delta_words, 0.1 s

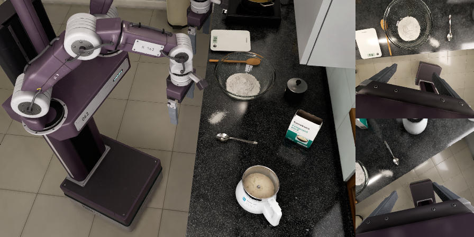R -16 893 677, 0 100 0, -45 0 -90, 110. L 51 858 966, 0 100 0, -45 0 -90, 110. Camera 1135, -3 82 58, 100 4 0

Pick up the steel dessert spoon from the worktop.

R down 20 tipaway 0 L down 20
